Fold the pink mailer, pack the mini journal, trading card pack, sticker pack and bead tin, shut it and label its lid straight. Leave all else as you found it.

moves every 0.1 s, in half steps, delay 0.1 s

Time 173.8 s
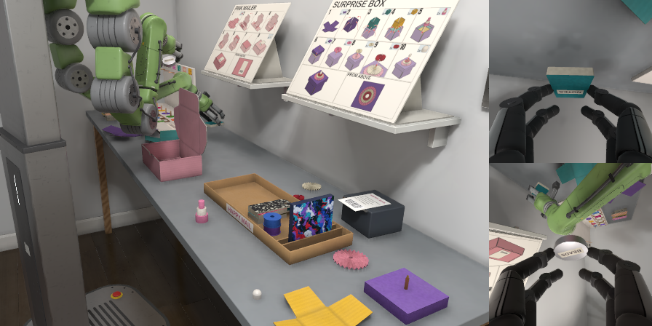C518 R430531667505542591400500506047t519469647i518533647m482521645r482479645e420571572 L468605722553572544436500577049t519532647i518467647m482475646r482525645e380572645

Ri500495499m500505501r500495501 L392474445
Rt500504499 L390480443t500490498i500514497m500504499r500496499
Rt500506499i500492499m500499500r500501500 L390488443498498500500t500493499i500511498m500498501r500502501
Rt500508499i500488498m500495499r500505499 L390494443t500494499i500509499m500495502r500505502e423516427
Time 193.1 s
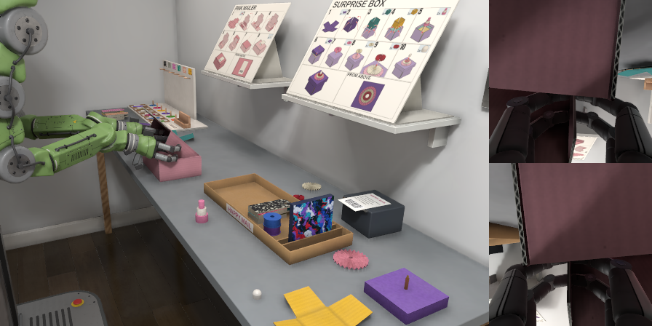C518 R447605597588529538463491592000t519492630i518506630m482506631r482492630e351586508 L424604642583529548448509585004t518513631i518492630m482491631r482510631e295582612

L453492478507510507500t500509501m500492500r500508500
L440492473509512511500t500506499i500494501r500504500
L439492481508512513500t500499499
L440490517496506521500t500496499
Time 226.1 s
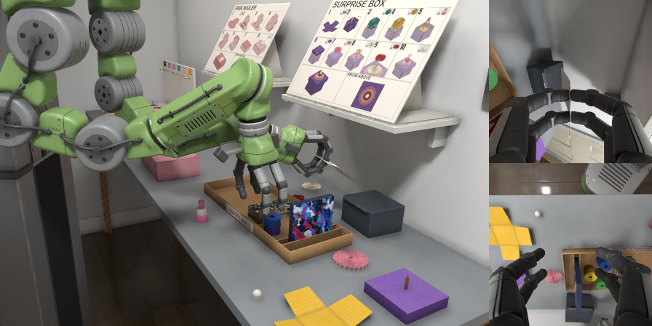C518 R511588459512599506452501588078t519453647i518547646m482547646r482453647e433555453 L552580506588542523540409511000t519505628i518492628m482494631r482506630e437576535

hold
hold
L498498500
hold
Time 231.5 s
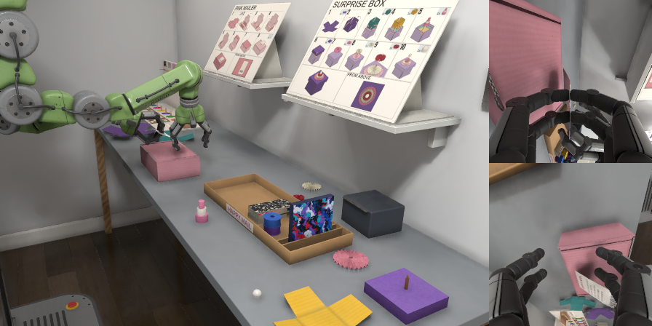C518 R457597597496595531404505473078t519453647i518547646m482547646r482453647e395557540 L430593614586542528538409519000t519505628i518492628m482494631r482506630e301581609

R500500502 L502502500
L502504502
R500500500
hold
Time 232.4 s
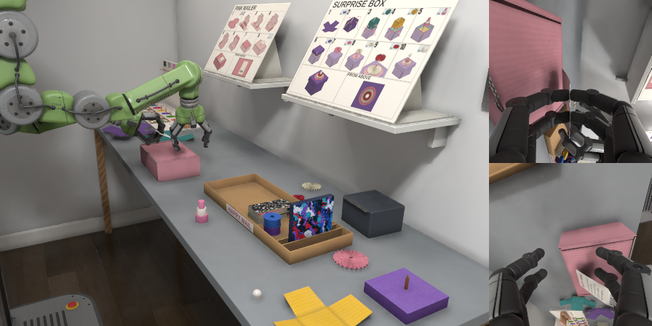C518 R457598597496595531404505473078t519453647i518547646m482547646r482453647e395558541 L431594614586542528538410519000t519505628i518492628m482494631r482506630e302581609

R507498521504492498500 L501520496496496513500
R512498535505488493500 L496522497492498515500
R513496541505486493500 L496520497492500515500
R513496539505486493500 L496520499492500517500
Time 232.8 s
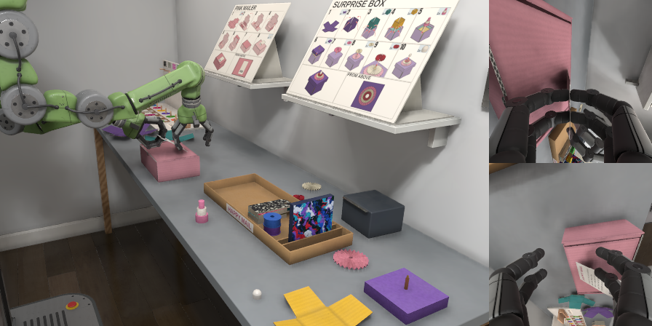C518 R459598601496594533405507469078t519453647i518547646m482547646r482453647e397557542 L431598613581550529545414523000t519505628i518492628m482494631r482506630e306581608

R513496539507488493500 L496520499492500517500
R510498531505490495500 L496516497494500513500
R504496516 L496508497
R499498504502498498500
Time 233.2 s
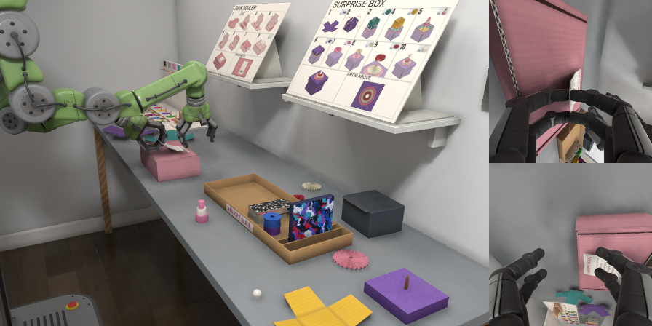C518 R462597609497593536409512460078t519453647i518547646m482547646r482453647e400556546 L431603613575560526554421527000t519505628i518492628m482494631r482506630e309580607

hold
hold
hold
R485504528 Lm500514490
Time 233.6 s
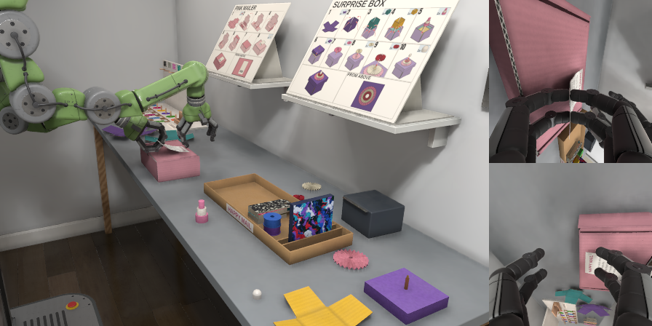C518 R462597610497593536409513460078t519453647i518547646m482547646r482453647e400556546 L430603613575561526555421527000t519505628i518492628m482494631r482506630e309580607

R471510558500502500500
R466514567
R471516556
R479518539
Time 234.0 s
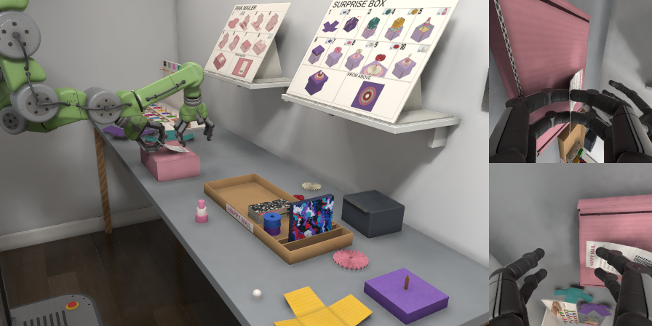C518 R457599619497593536409513460078t519453647i518547646m482547646r482453647e399557550 L431603613575561526555421527000t519505628i518492628m482494631r482506630e309580607

R485522524
R491522511
R496522502
R500514498
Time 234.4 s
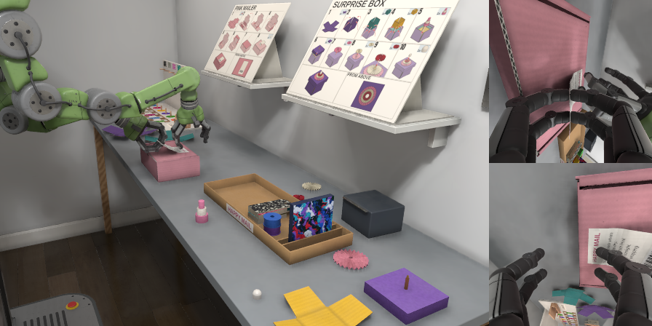C518 R454604626497593536409513460078t519453647i518547646m482547646r482453647e398558553 L430603613575561526555421527000t519505628i518492628m482494631r482506630e309580607

hold
hold
Ri500501502
Lt500497498i500504498m500510493r500490494
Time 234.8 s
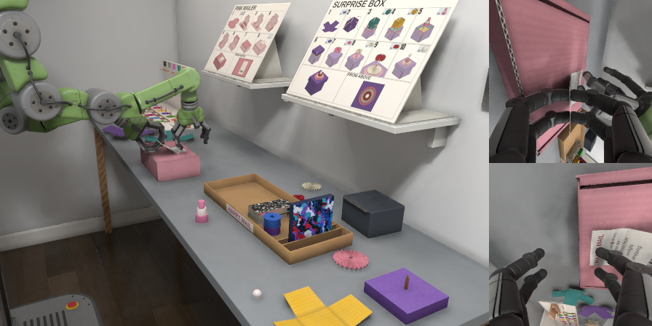C518 R454604626497593536409513460077t519453647i518546645m482547646r482453647e398558553 L430603613575561526555421527000t519505629i518492629m482494631r482506630e309580607

L500498500t500499499i500501499m500504498r500496498
Ri500502502 Lt500501500i500499500m500499500r500501500
L502496500t500502500
Lt500502500i500498500m500498500r500502500
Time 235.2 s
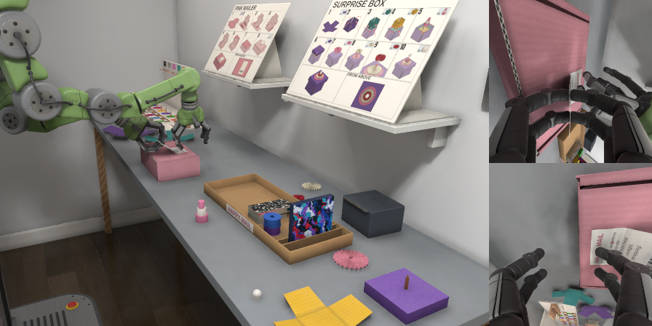C518 R454604626497593536409512460077t519453647i518546646m482547646r482453647e398558554 L431603613575561526555421527000t519505629i518492629m482494631r482506630e309580607

L502496500t500503500i500497500m500497500r500503500
Ri500503501 L500496500t500506500i500494500m500492500r500507500
L494492499t500508501i500492501m500489499r500509500
L485488496t500507501i500495501m500489499
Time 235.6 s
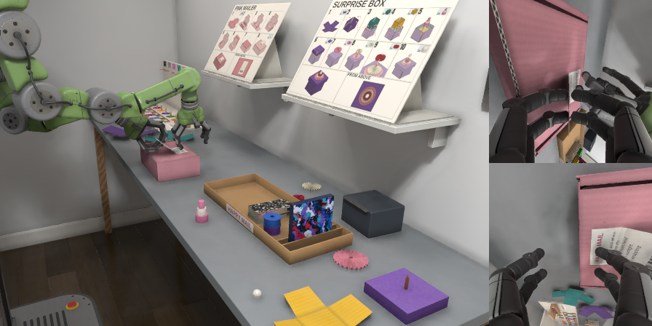C518 R454604626497593536409512460077t519453647i518546647m482547646r482453647e399558554 L431602613575561526555421527005t519509629i518489629m482490631r482510630e309580607

Ri500503501 L479482493i500497501m500493498
L472476489t500502501i500499501
L464470488m500500497
Ri500498501 L462470487m500503497
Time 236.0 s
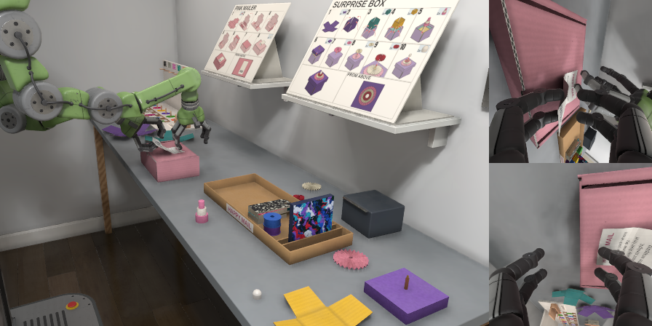C518 R454604626497593536409512460082t519453647i518551647m482547646r482453647e399557554 L428600612575561526555421527017t519516630i518483630m482477632r482517630e307579608

Ri500498500 L475482491m500503498
L492492497m500503499
Lm500503500
Ri500498501
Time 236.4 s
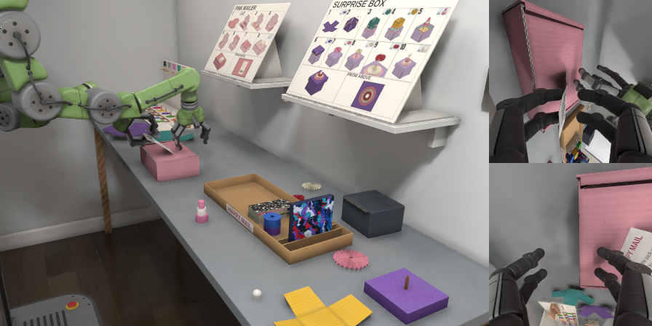C518 R454604626497593536409512460080t519453647i518549646m482547646r482453647e398558554 L422595610575561526555421527017t519517631i518483630m482481629r482517630e303578609

Ri500497501 Lm500502501
Lm500502501
Ri500496501
Lm500501501
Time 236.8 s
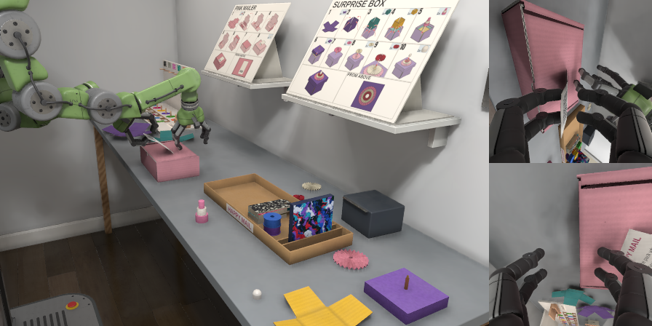C518 R454604626497593536409512460080t519453647i518549646m482547646r482453647e398558554 L422595610575561526555421527017t519517631i518483630m482483630r482517630e303578609

R500494498i500495502
R500474496
R511470489492500497500i500497501
R521480477477500497500i500501499 L498498498
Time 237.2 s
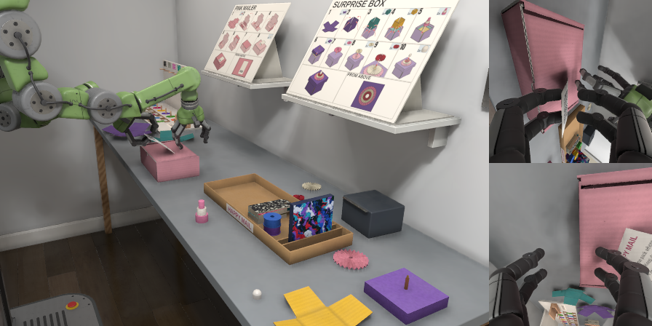C518 R454602626497593536409512460077t519453647i518546648m482547646r482453647e398557553 L423596610575561526555421527017t519517631i518483630m482484631r482517630e303578609

R529492470468498498500i500502499 L508498503503500494500
R530496468466498498500 L524498511508500485500
R531496470464500498500 L532498516509500479500m500499500
R531496470465500496500 L532500518509502479500
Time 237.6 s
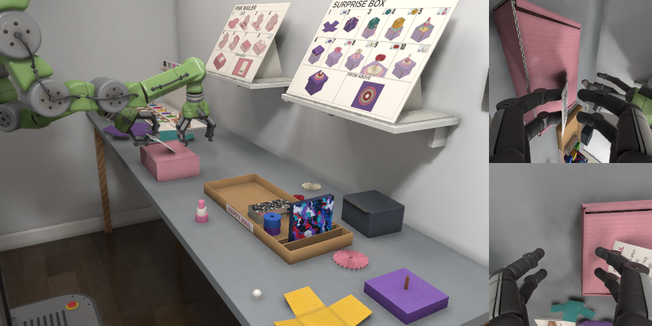C518 R460600620498599517409506458077t519453647i518546647m482547646r482453647e404549559 L425595611578557528551418525017t519517631i518483630m482484631r482517630e303579609

R520496479475500497500 L522508511
R507498489 L509518505500500498500
L500520498495500509500
L498516498492500517500
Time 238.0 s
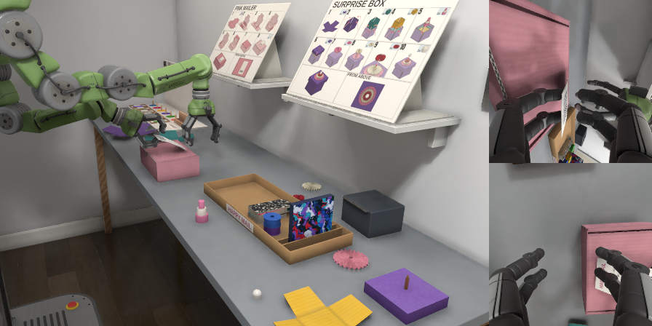C518 R465600615500600500409500457078t519453647i518547647m482547646r482453647e407542563 L430597614582549529544413522017t519517631i518483630m482483631r482517630e304580608

L500512498491500521500
L502512500491500521500
L500512500491500521500
L500510500492500519500
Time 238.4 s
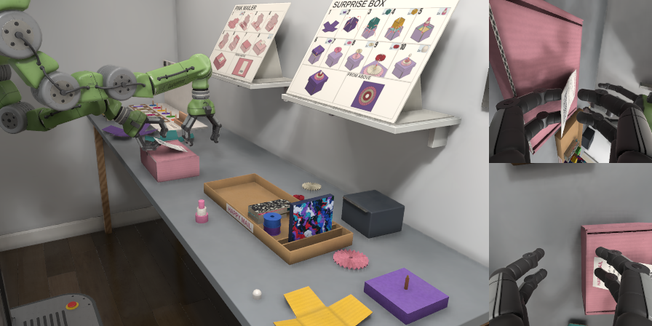C518 R465600615500600500409500458078t519453647i518547647m482547646r482453647e407542563 L430601614575561526555421527017t519516631i518483630m482483631r482517630e308579607

L498506498494500513500
L498502498497500506500
hold
hold
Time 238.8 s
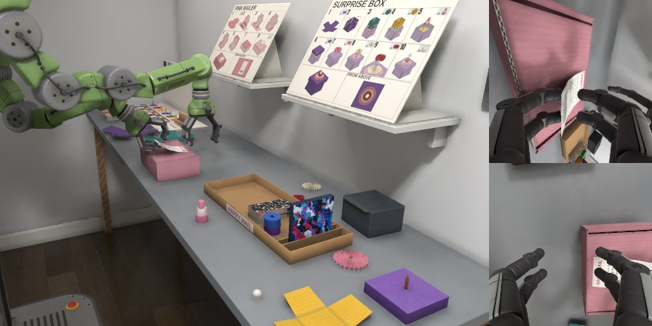C518 R465600615500600500409500458078t519453647i518547647m482547646r482453647e407542563 L430603614569569523562428531017t519516631i518483630m482483631r482517630e312578607

hold
hold
Rt500497501i500503501m500503501r500498501
Rt500489502i500511502m500511502r500490502
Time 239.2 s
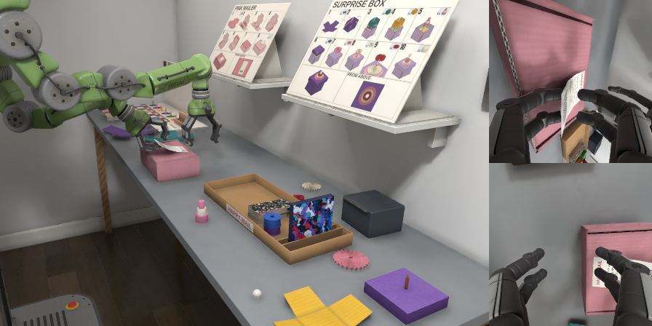C518 R465600615500600500409500458078t519453647i518547647m482547646r482453647e407542563 L430602614569569523562428531017t519517631i518483630m482483631r482517630e313578607

Rt500480501i500520501m500520501r500480501
Rt500477499i500523499m500522499r500477499
Rt500485498i500517498m500517498r500483498
Rt500492498
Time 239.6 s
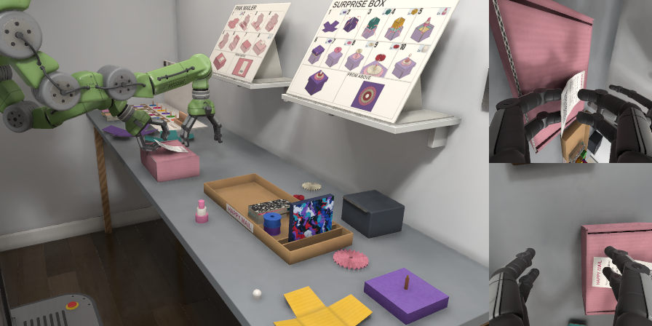C518 R465600615500600500409500458115t519434648i518565648m482565648r482435648e407542563 L430602614569569523562428531017t519516631i518483630m482483631r482517630e313578607

hold
hold
R490506519 Lm500501500
R483514540500498500500
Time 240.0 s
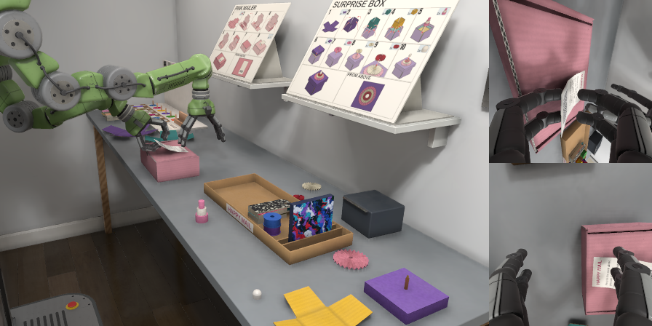C518 R465600615500600500409500458126t519426646i518574647m482574646r482426647e407542563 L430602614569569523562428531017t519516631i518483630m482483631r482517630e313578607

R480518553
R480518551500498500500
R486520530
R493524509
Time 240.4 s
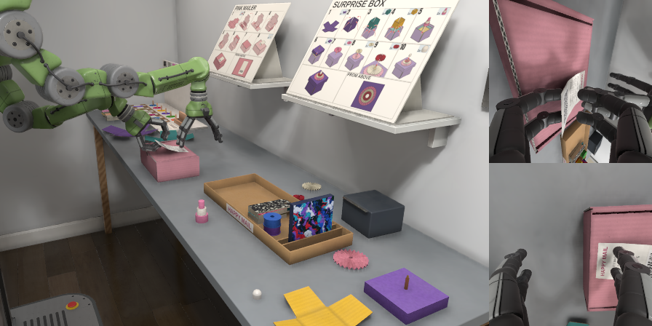C518 R461604625500600499410499457126t519425646i518574647m482574646r482426647e407541570 L430602614569569523562428531017t519517631i518483630m482484631r482517630e313578607

R496522499 Lm500499500
R498516496
R498514496
R500516498
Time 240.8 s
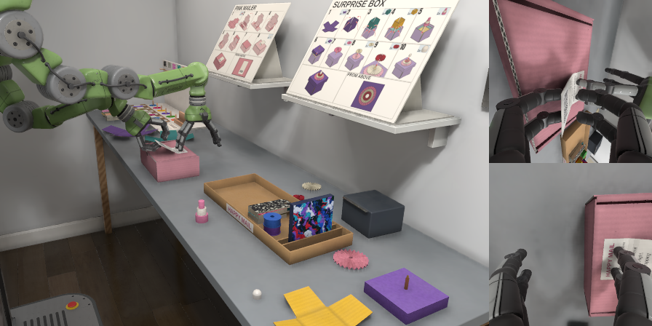C518 R460608626500600499410499456126t519425646i518574646m482575646r482426647e407543570 L430602614569569523562428531017t519516631i518483630m482483631r482517630e312578607

Rm500498501
R498514496i500497501
Rm500496502 L496498497
Ri500496502 L491496495
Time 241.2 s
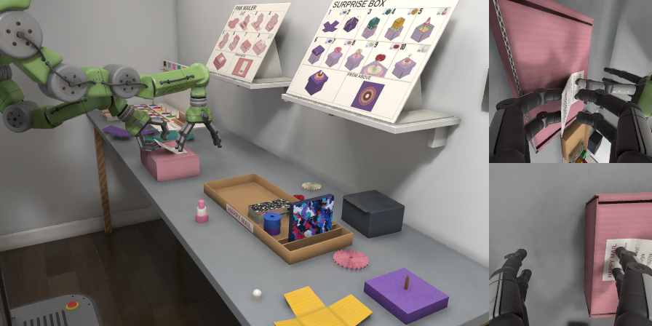C518 R461609626498600499410498456126t519425646i518576646m482577645r482426647e408542571 L430602614569569523562428531017t519517631i518483630m482483631r482517630e313578607

Rm500495502 L487494494
Ri500495502 L487494494m500501498
Ri500493503m500493503 L489496493500500500500
Ri500492503 Lm500502497
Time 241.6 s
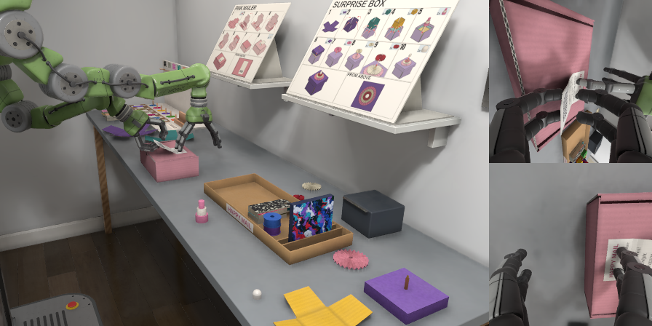C518 R461609626498600499410497456126t519425646i518578645m482578645r482426647e408542571 L429602613569569523562428531017t519516631i518483630m482481633r482517630e311578607

Ri500491504m500491504 L496496497m500503496
Ri500490504m500490504
Ri500490504 Lm500503496
R502516498i500489504m500489504 Lm500503496
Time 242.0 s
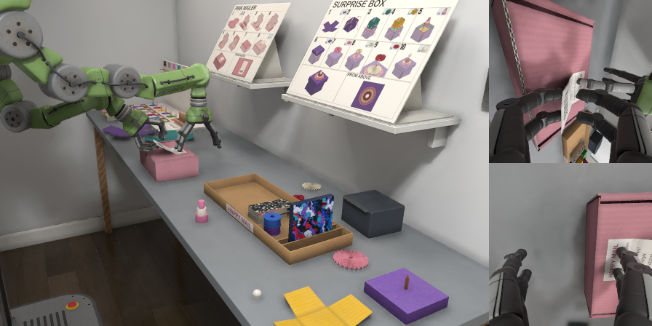C518 R460609626498600499410497456126t519425646i518578645m482577645r482426647e408542571 L428602613569569523562428531017t519517631i518483630m482482632r482517630e311578607

R504522500i500489504
R506526499i500488505m500488505 Lm500500501
R506530501i500487505m500487505e495510495 Lm500499502
Ri500486505m500486505e491514493 L500500500e500502500
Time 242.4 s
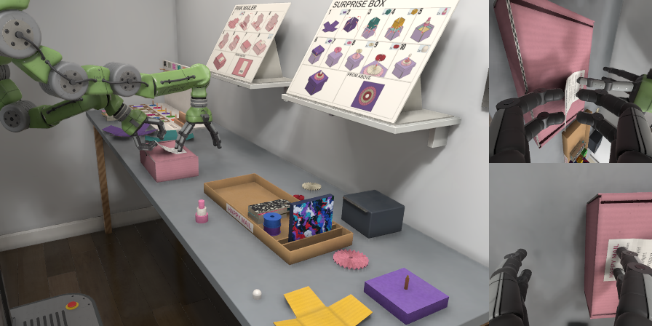C518 R461609626497600499410497456126t519425646i518578645m482578645r482426647e410541572 L427602613569569523562428530017t519517631i518483630m482485628r482517630e311578607

R504528500i500484506m500484506 L496498497m500499501e496504500
Ri500482506m500483506 L491498495e494504501
Ri500481507m500481507 L491496495e492498501
Ri500480507m500480507 L492498497e492498501
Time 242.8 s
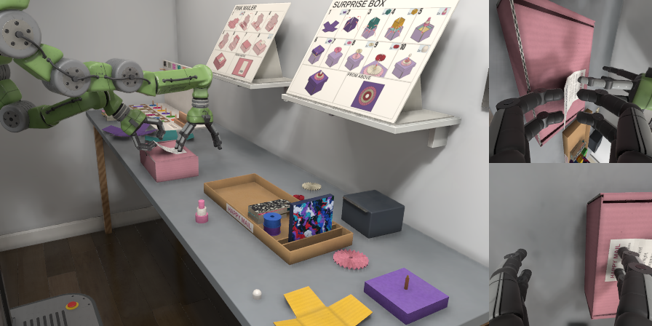C518 R461610626495600498410495456126t519425646i518579644m482579644r482426647e411538573 L426601612569569523562428531017t519516631i518483630m482483630r482517630e310578607

Ri500479507m500480507 L492498497e492498501
Ri500479507m500479507 L492498497e492500501
Ri500478507m500478507 L494498497
Ri500477507m500478507 L496500497
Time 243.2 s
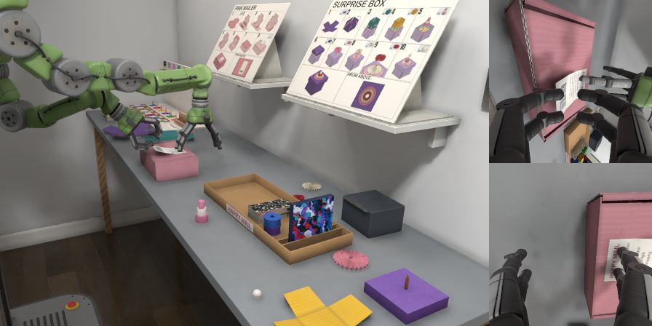C518 R461610626495600498410495456126t519425646i518578645m482578645r482426647e411538573 L424601611569569523562428530017t519516631i518483630m482483630r482517630e308578607

Ri500477507m500477507
Ri500476507m500477507
Rm500476507
Ri500476507
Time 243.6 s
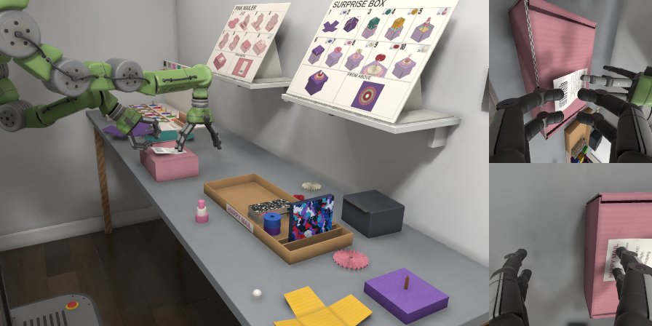C518 R461610626495600498410495456126t519426646i518577645m482577645r482426647e411538573 L423600611569569523562428531017t519516631i518483630m482483630r482517630e307578608

Ri500475507m500476507
Ri500475508m500475508 L504502503
Ri500474508 L506502503
Rm500474508
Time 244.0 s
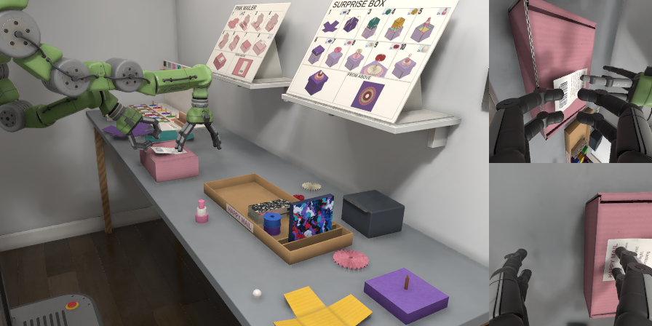C518 R460609626495600498410494456126t519426646i518576646m482576646r482426647e411538573 L424600611569569523562428530017t519516631i518483630m482483630r482517630e308578607

Ri500474507 L504502501
Ri500474507m500474507
R508528501504500487500i500474507
R506522499 L492494503t500505500i500495500m500495500r500505500
R504506498i500473507m500474506 L467476508500498502500t500511500i500489500m500489500r500511500
R502490498 L447468525500498504500t500515502i500484502m500484502r500515502
